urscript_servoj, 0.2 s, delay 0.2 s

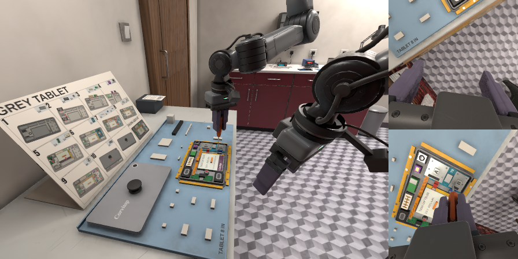R joints -19 -1 -44 97 65 -75 38, 214 -53 111, 0 0 -100, -86 -51 0, 16. L joints -57 20 -3 122 -24 -46 -12, 109 214 138, 18 -21 -96, -77 -64 0, 94. Torso joints 727. Base. Camera 254 511 395, 7 -88 -47, -100 -8 -1
servoj([-0.3396, -0.0095, -0.7662, 1.6950, 1.1322, -1.3015, 0.6568]) # right
rq_move(212) # right
servoj([-0.9977, 0.3407, -0.0550, 2.1265, -0.4113, -0.8075, -0.2040]) # left
rq_move(1) # left
set_torso([0.727])
set_base([0.000, 0.000, 0.0000])

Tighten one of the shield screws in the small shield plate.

servoj([-0.3958, -0.1233, -0.6541, 1.6890, 1.1933, -1.2150, 0.8295]) # right
rq_move(217) # right
servoj([-0.9974, 0.3401, -0.0560, 2.1261, -0.4108, -0.8072, -0.2046]) # left
set_base([0.000, 0.000, -0.0001])
